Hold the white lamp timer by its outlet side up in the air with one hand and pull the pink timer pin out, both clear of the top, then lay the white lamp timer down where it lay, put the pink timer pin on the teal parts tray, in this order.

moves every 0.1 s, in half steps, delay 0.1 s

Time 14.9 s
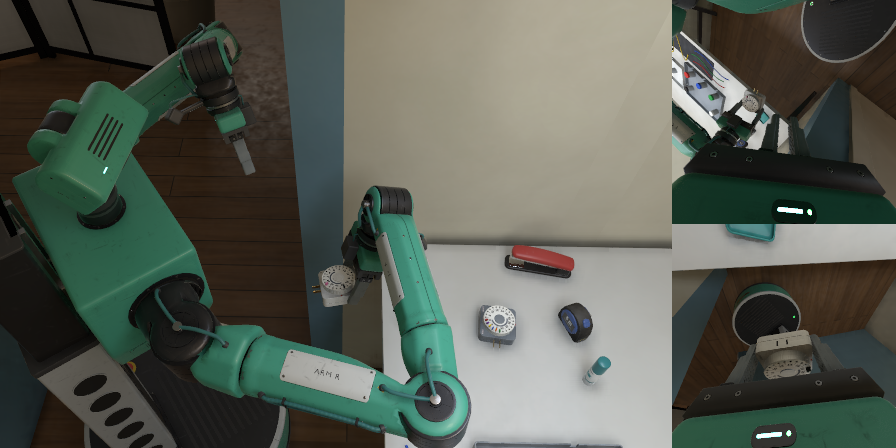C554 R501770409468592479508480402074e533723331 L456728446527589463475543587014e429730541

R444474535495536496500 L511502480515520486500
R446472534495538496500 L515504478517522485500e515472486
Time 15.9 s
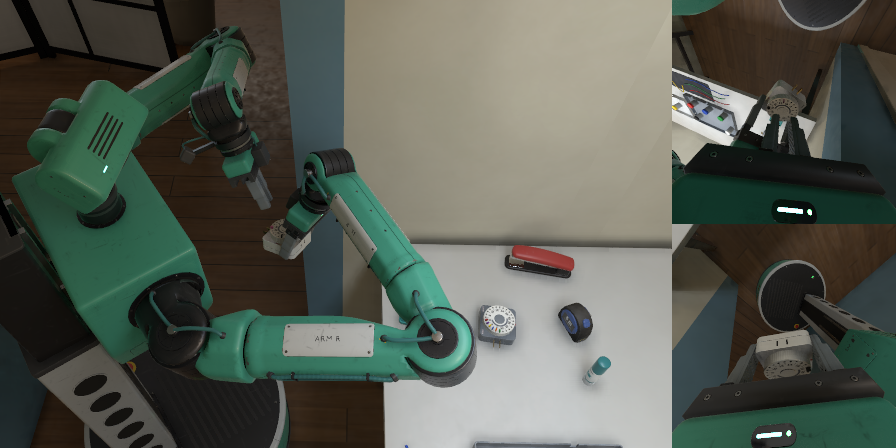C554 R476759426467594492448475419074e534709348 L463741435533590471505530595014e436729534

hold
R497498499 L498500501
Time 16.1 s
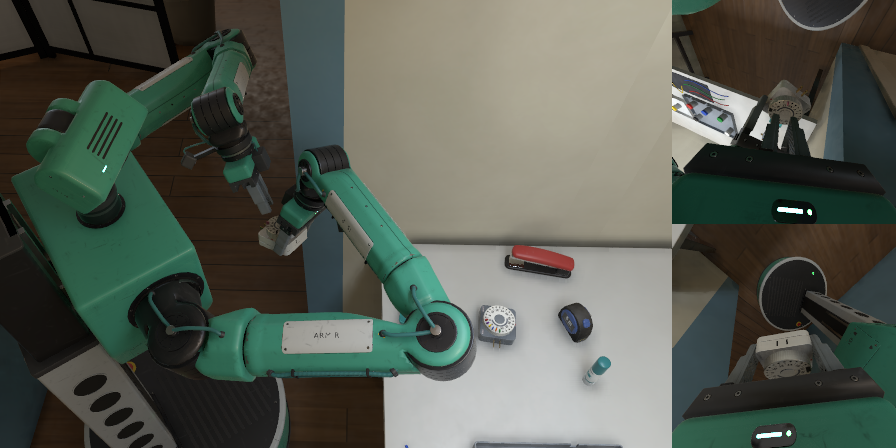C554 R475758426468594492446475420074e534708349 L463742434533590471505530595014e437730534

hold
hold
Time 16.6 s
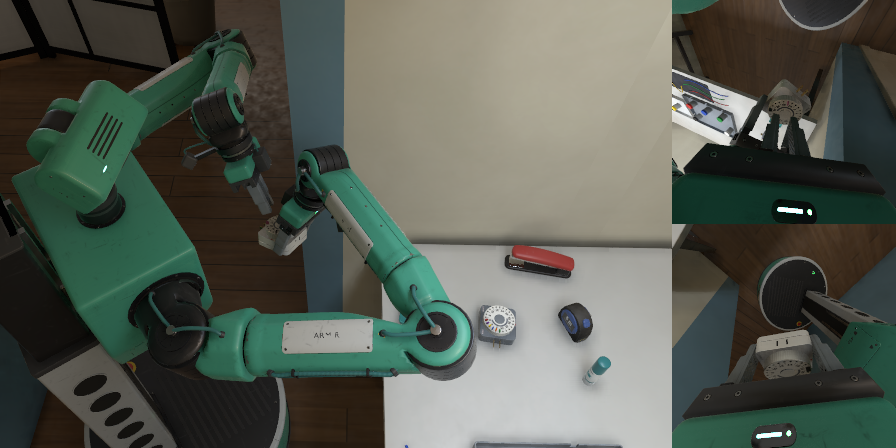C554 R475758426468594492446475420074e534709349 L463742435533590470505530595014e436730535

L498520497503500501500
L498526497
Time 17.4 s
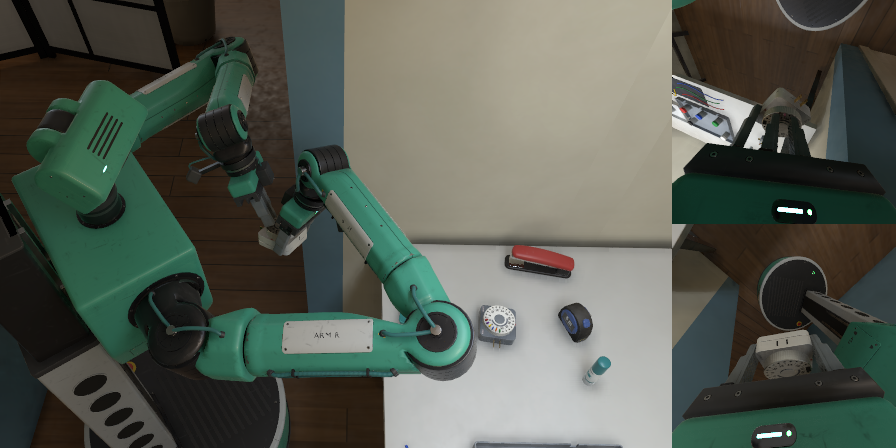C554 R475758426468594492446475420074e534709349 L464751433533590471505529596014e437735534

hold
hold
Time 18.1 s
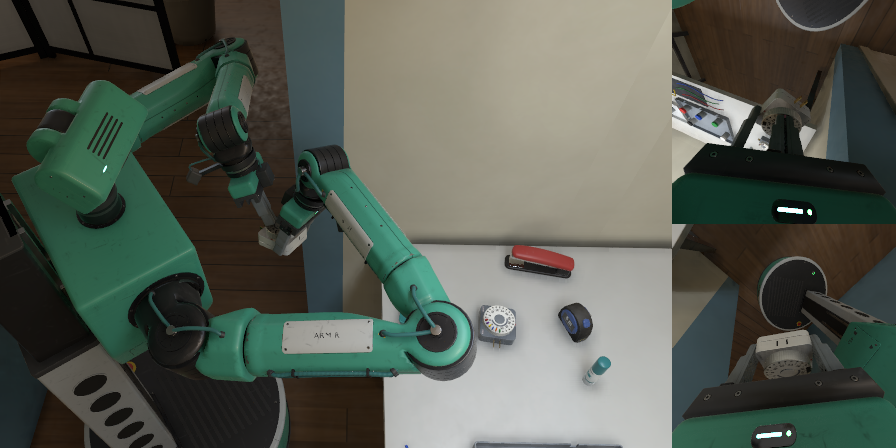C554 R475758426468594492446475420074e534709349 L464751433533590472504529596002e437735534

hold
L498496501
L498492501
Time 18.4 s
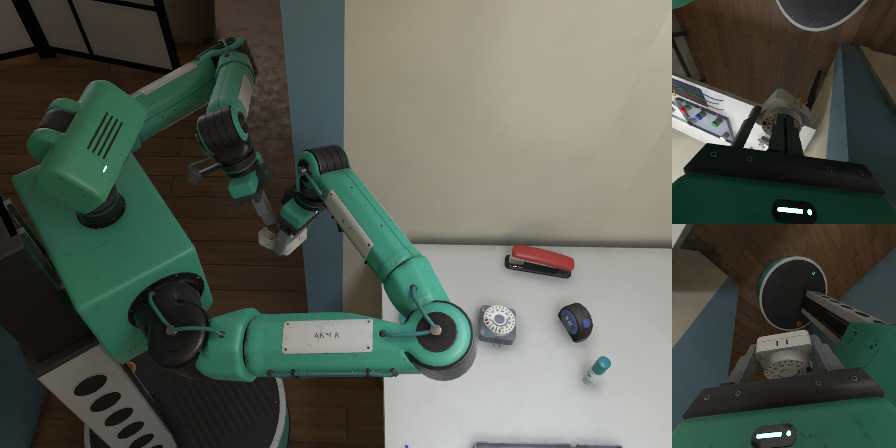C554 R475758426468594492446475420074e534709349 L464751433533590472505529596002e437735534

L498488504
L498486504
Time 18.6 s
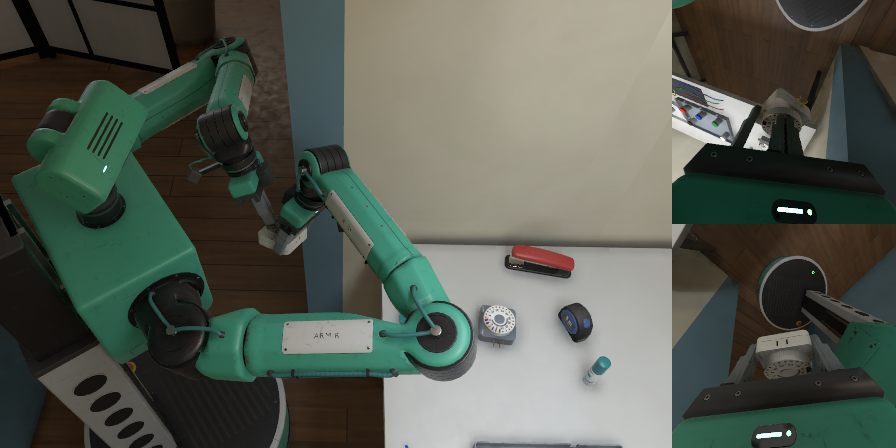C554 R475758426467594493446475420074e534709349 L464750433533590472505529596002e437734534

L498484504
L496480505
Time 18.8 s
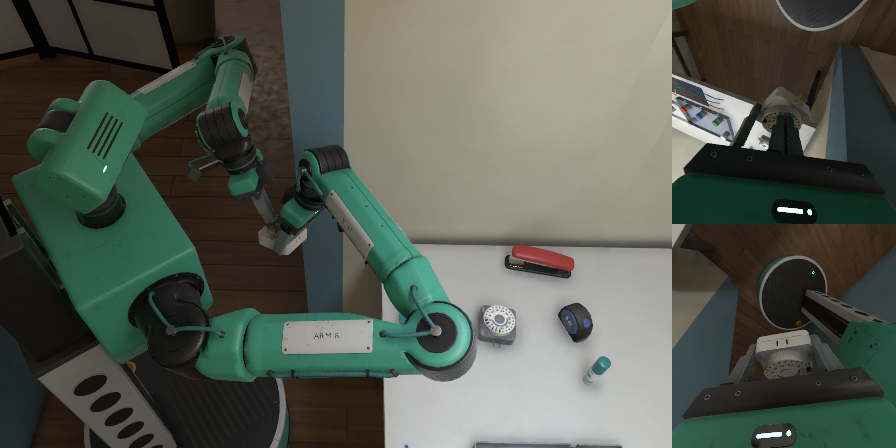C554 R475758426467594492446475420074e534709349 L464748434533590472504529596002e437733534

R498500501500500500500 L497480506
R498498501 L499482505
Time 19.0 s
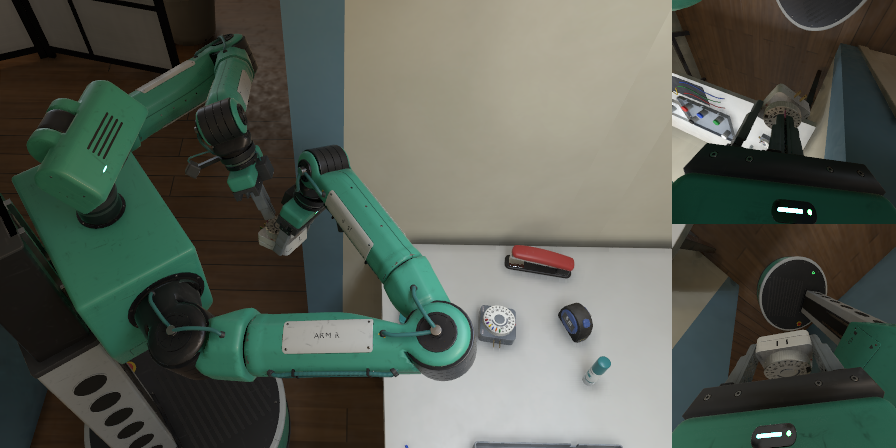C554 R475758426468594492446475420074e534709349 L464746434533590472504529596002e437732534

L498488504
hold
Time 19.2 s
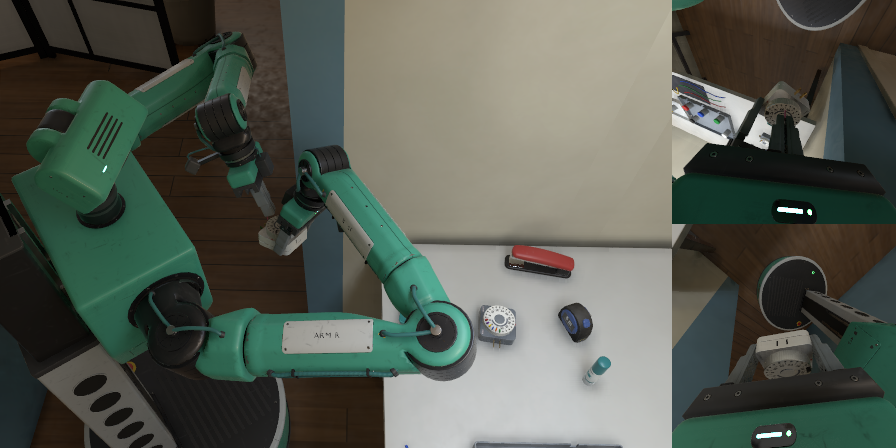C554 R475758426467594492446475420074e534709349 L464745435533590471504529596002e436731535

L497498499
hold
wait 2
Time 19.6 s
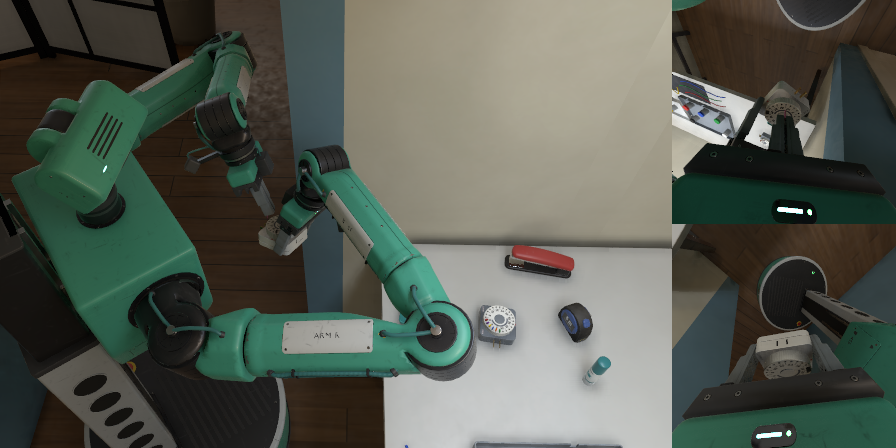C554 R475758426467594492446475420074e534709349 L464745435533590472504529596002e436731534

R508502493501494502500 L492478507499502498500
R520508486502484503500 L486456513
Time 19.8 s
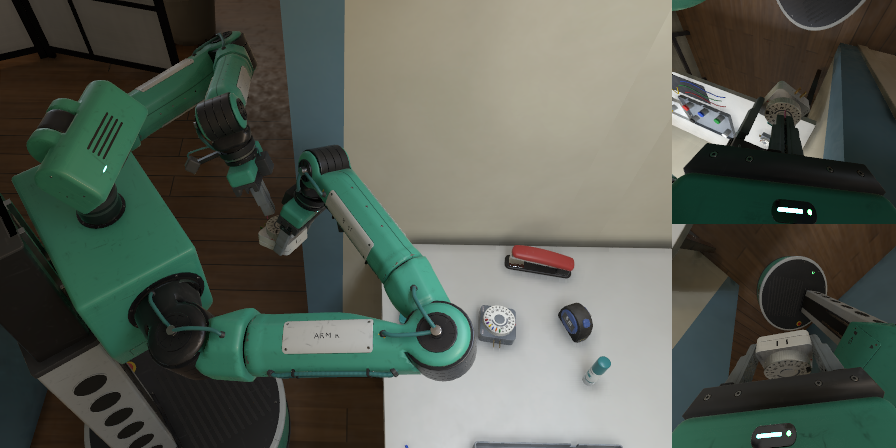C554 R476759426467594492447475419074e534709348 L464743435533590471505529596002e436730535

R529512478502476503500 L483442515496498500500
R537516472504472502500 L486438513489492502500
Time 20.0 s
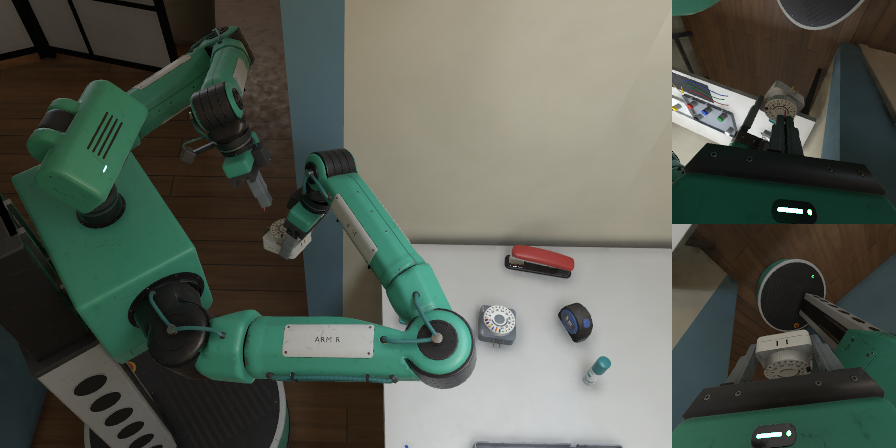C554 R479760423466594490455475414074e535712345 L462737437533589470505530595002e435727536

R543518470505468504500 L497458502482484506500
R548520467505464504500 L506486487479478508500
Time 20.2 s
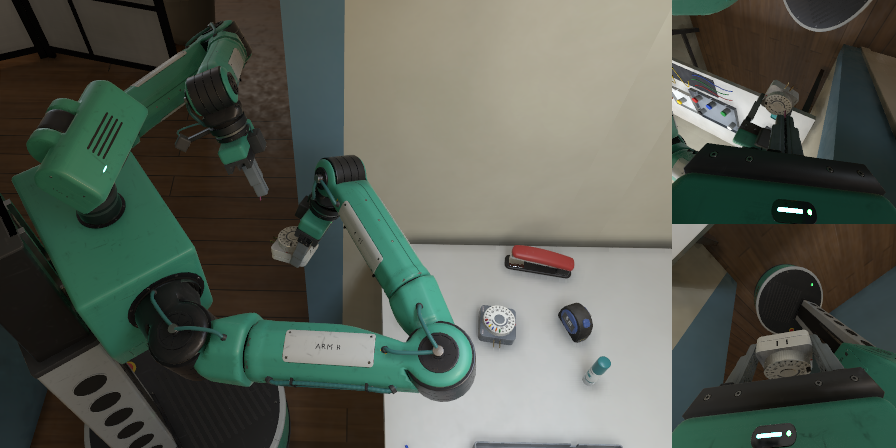C554 R484762420466593488466476409074e535716341 L462732437533588466499536593002e433726537

R550522466505464504500e496524465 L514504480475474508500
R550522466505464504500e494518466 L516508479475474508500
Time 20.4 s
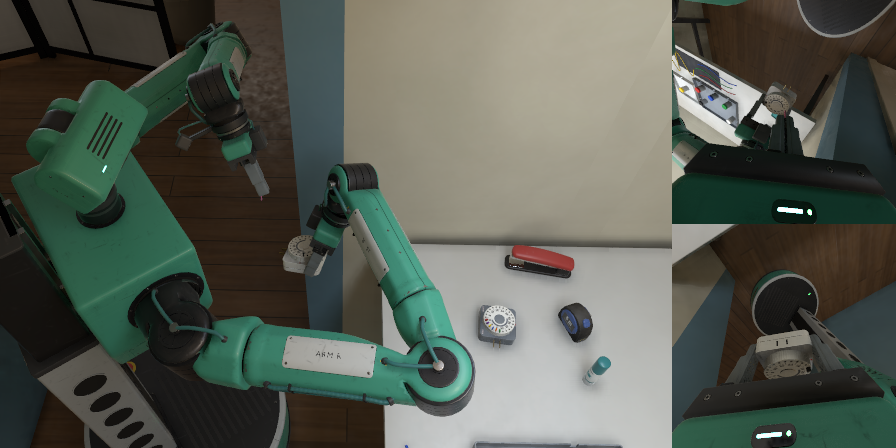C554 R490765416466593485480477405074e534718337 L464732435534586462488544589002e434728537

R550520466503464505500 L514512480475474508500
R550520466503462505500 L513512479475474508500
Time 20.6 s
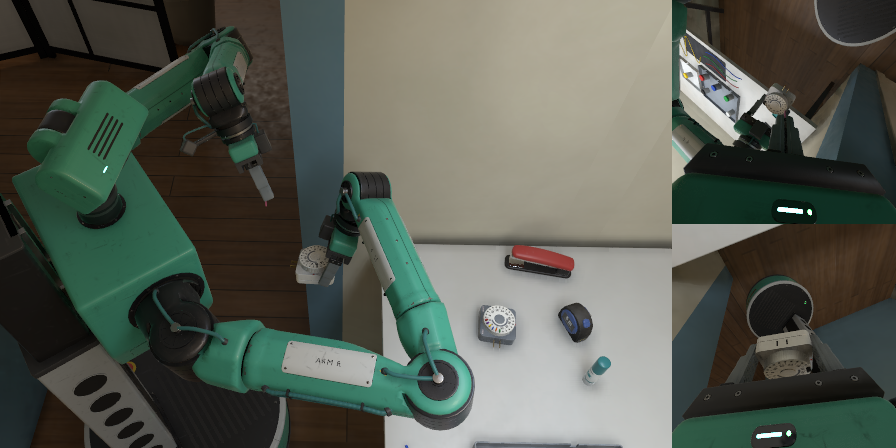C554 R495767412467592482494478403074e533720333 L465734433536583457478552583002e434732537

R550522466505462504500 L515512478475474508500
R550522466505464504500 L516510479475474508500
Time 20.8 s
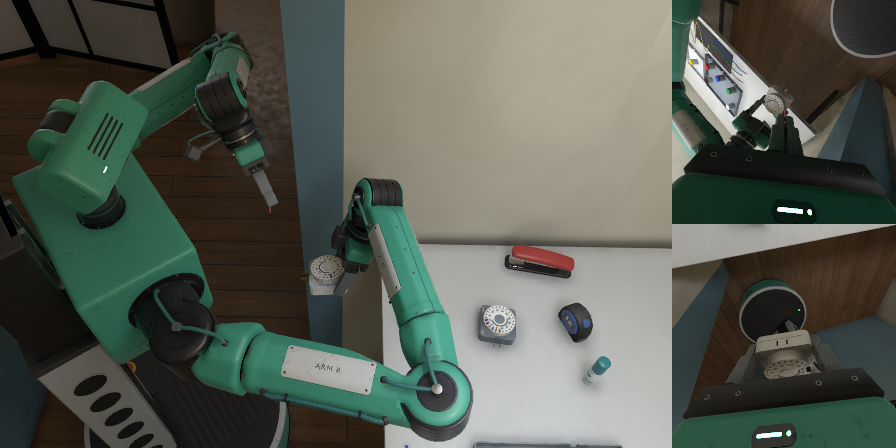C554 R501770409468592478509480402074e533723330 L467735430537580453468559574002e435735536

R550520466505464504500 L514510480475474508500
R551520468505464504500 L514510480475474508500
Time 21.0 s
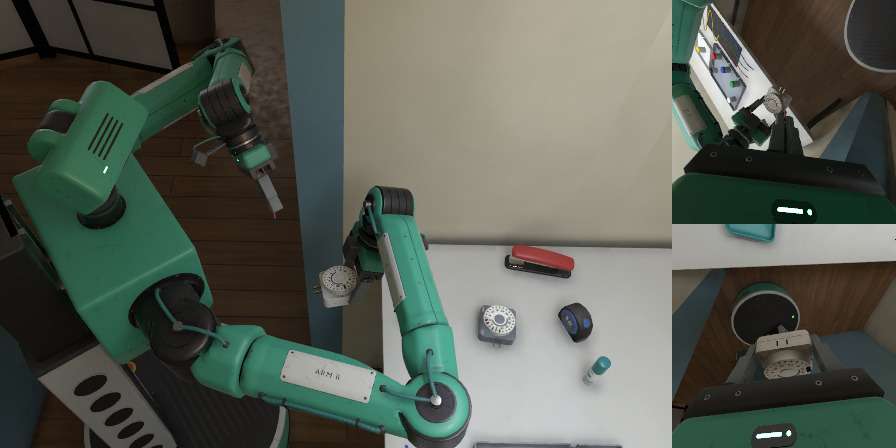C554 R507773405469592476522482404074e532725327 L469736428540576449459564565002e435738536

R551520468505462504500 L514512480476474510500
R551520468505462504500 L515512482476474510500
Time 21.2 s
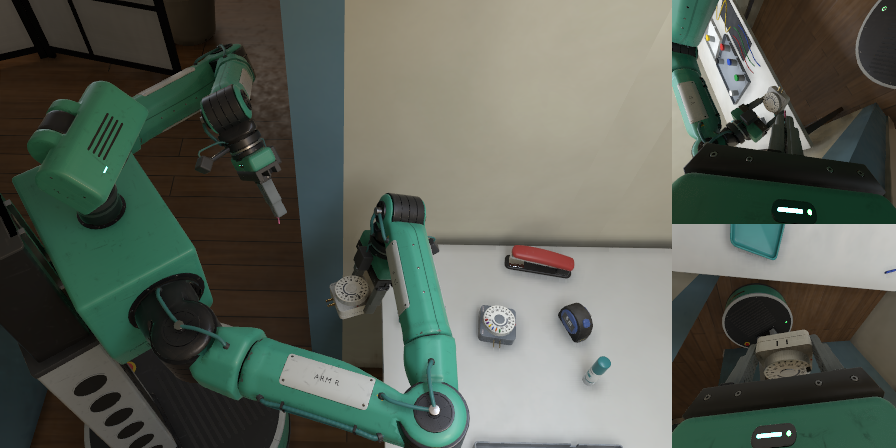C554 R513775401471592473536485408074e531727324 L471738426542573446451568554002e435742535

R550522466505464504500 L517510481475472508500
R550520466505464504500 L517510481475472508500
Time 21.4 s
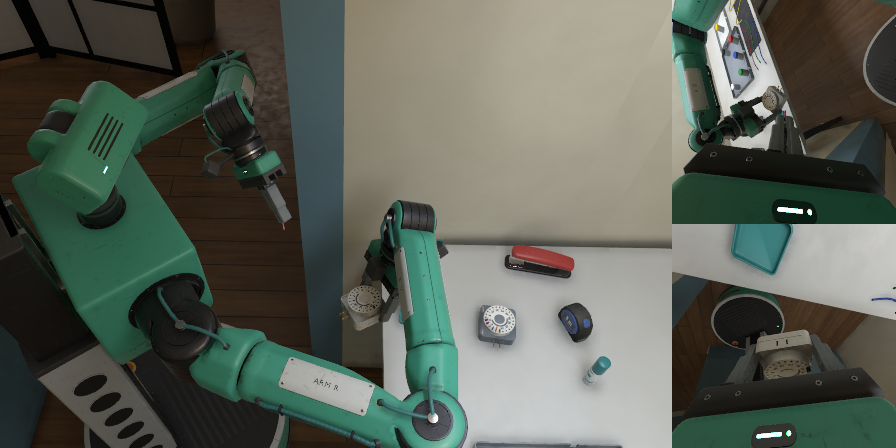C554 R519778397473592471549487414074e530729321 L474739424546569444443571541002e436746534

R550520466505462504500e493502483 L514510480475474508500
R552520467505462504500 L515512482475474508500
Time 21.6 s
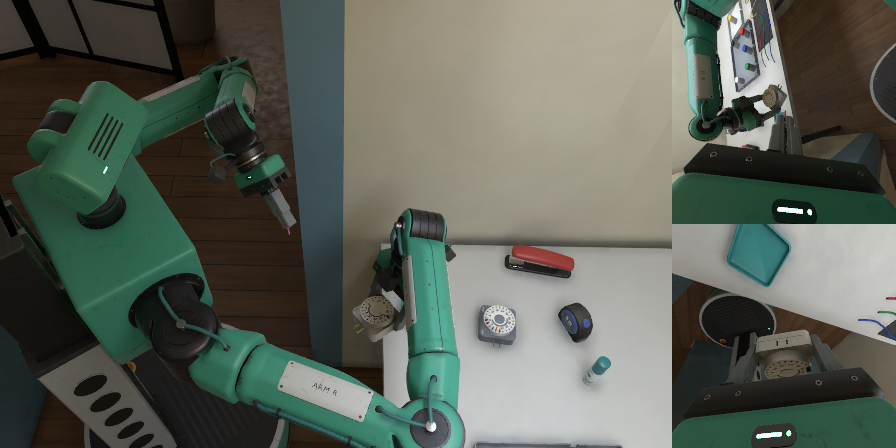C554 R525781393475592469561490421074e529729319 L476740421549565442437572528002e436750532

R551520468505464504500 L515510482476474507500
R551522468503464505500 L515510482476474507500
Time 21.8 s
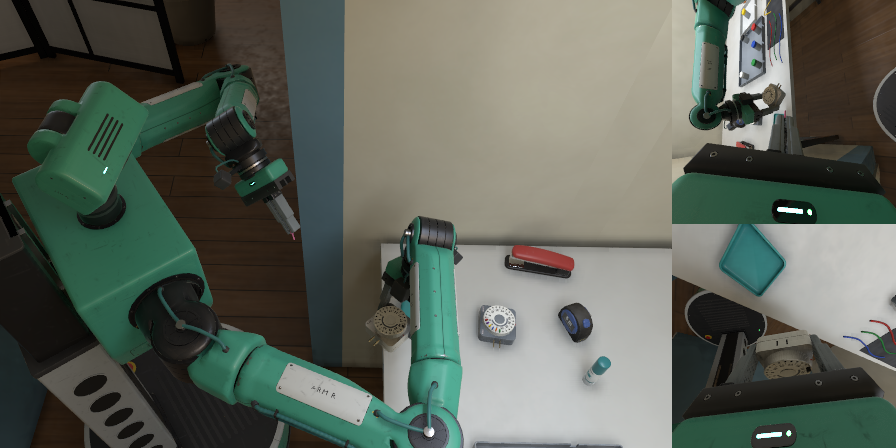C554 R531783390478592467572493431074e528730317 L478742419553562442433572515002e437754530

R551520468503462505500 L515512482475474508500
R551522468505462504500 L516512484475474508500
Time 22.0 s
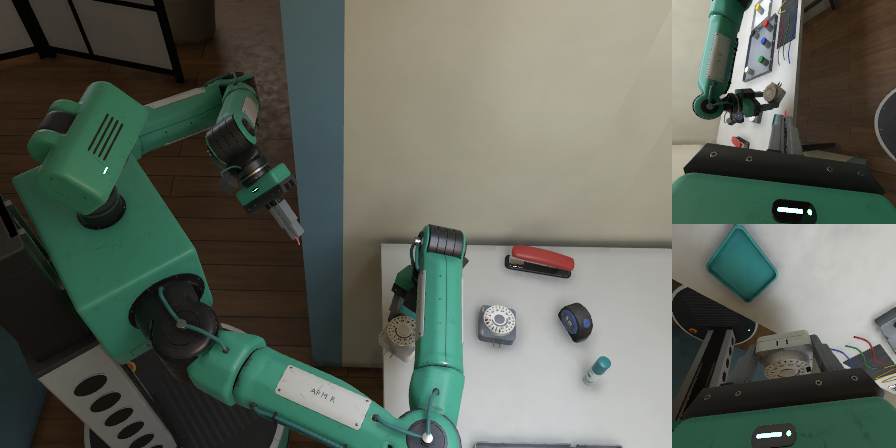C554 R537786386481592466581495442074e527731315 L480743417557558441429571501002e438758528

R551526468505464504500 L516510484475472508500
R547532470505466504500 L515510482475472508500
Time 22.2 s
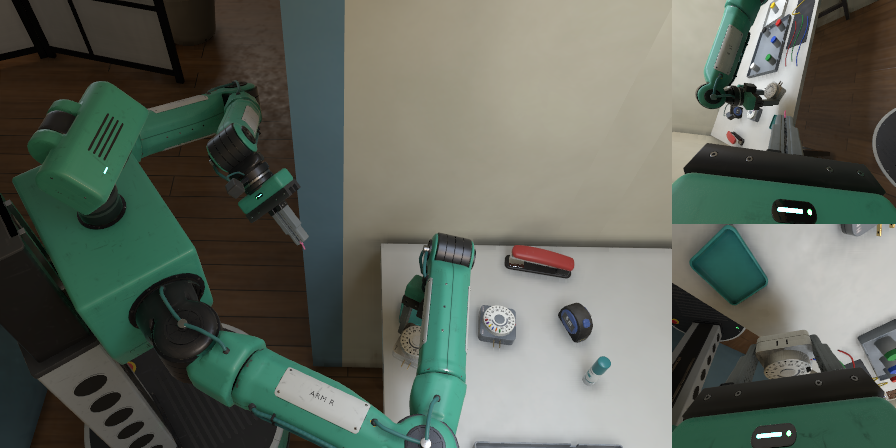C554 R542789382484592465588498453074e526732313 L482744416561554442428568487002e439763525

R533544481504476502500 L515512482476474507500
R515554489501488502500 L516512484476474507500
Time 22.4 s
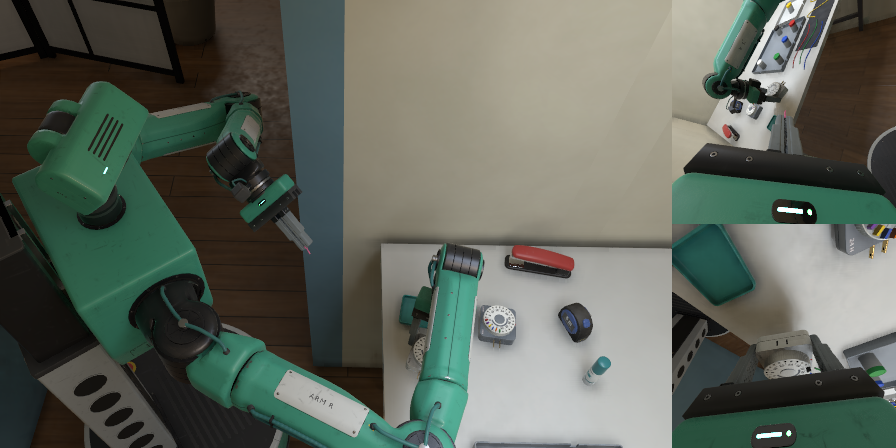C554 R547794380486592465593500462074e526734312 L484746413565551444428564473002e440768521

R505548497500494500500 L517512485475474508500
R500534500 L516512484475474508500
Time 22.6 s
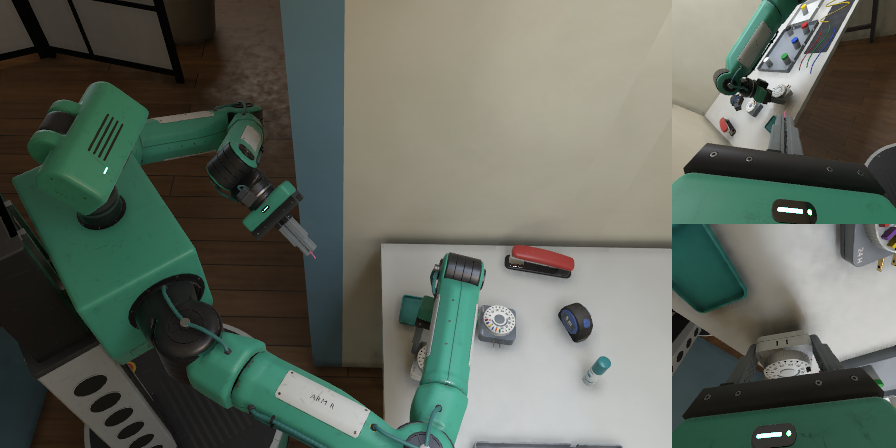C554 R548800379486592464593500464074e526735313 L486747412569547446429558460002e440773517

R496518500 L514512485476472510500
R496508500 L514510485477474509500
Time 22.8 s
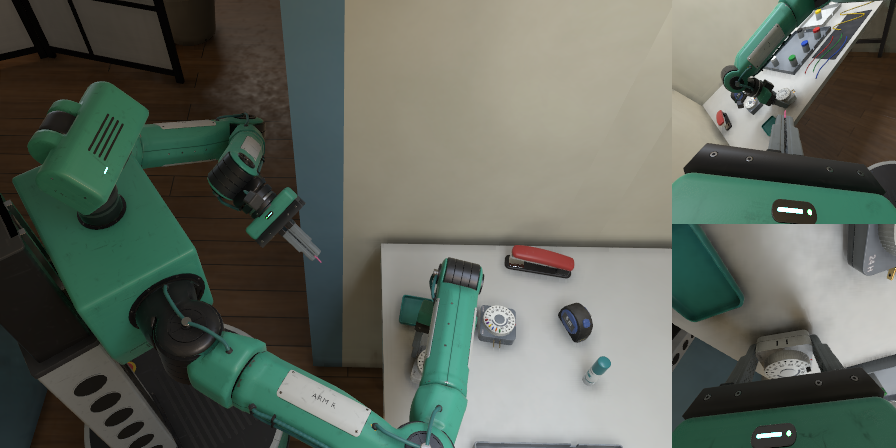C554 R548802379486592464594500465074e526736313 L488749410573545449432551448002e441778512

L512510486478476506500
R498498501 L512510488480478505500
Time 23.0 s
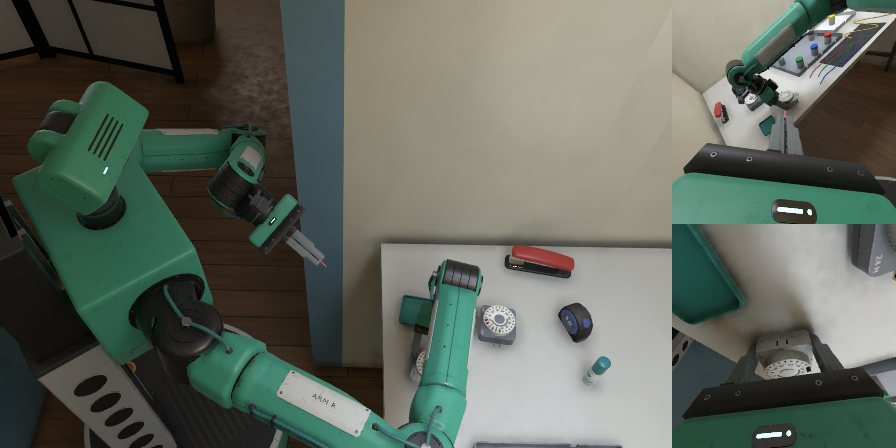C554 R548803379486593465594500465074e526736313 L490750408576543452436544437002e441782508

L508506490484484505500
L506504494489488504500
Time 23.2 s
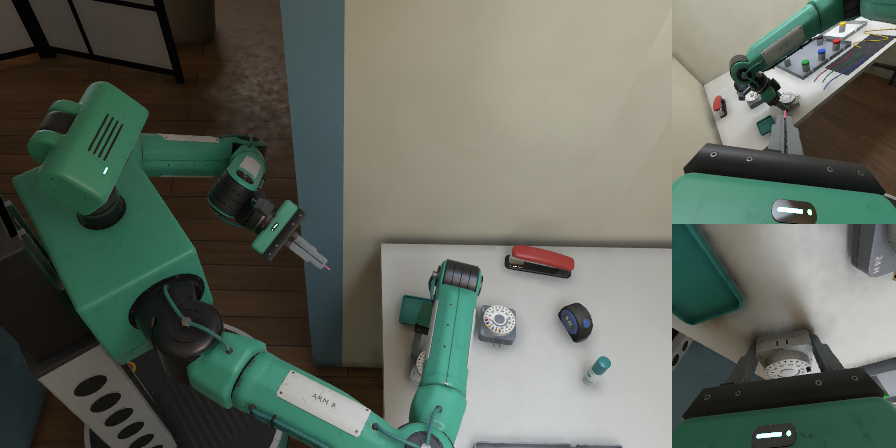C554 R548803379486593465593500465074e526736313 L491751407579542454439539431002e441785504

hold
L497500499
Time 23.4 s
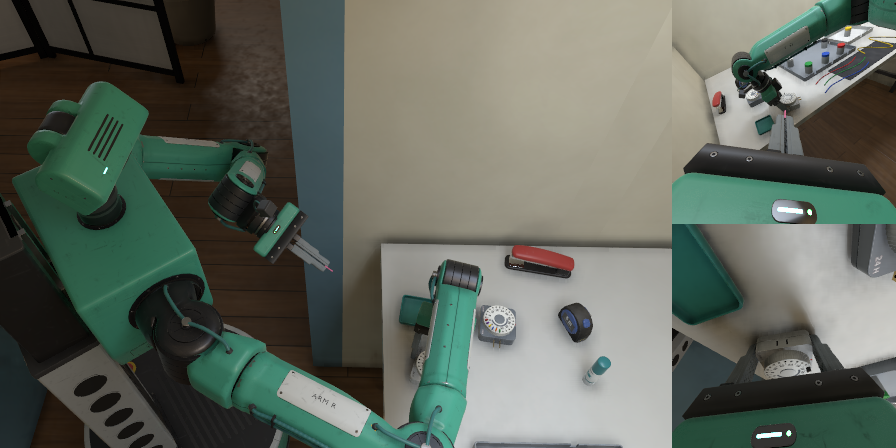C554 R548803379486593465593500465074e526736313 L492751407579541455441536428002e441786503

L496498500500498500500
hold
